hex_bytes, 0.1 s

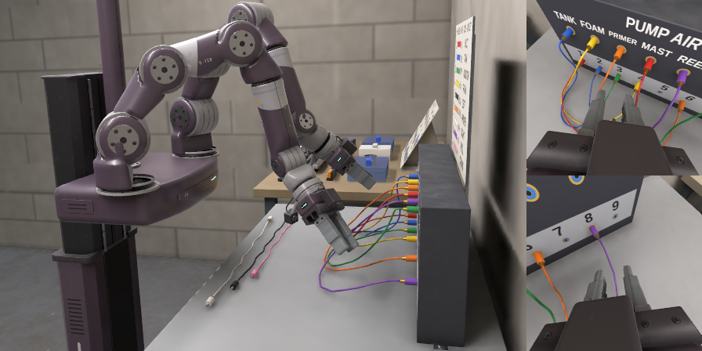R 157 391 1093, 49 71 -52, -62 -14 -77, 29. L 245 313 1342, 74 65 13, 6 13 -99, 29. Base. Camera 510, -1 21 98, 100 3 0

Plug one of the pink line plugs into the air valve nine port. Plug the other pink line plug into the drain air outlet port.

78281A7AA77B7E18B6AFB78D6E78308997D874CB0B800800800
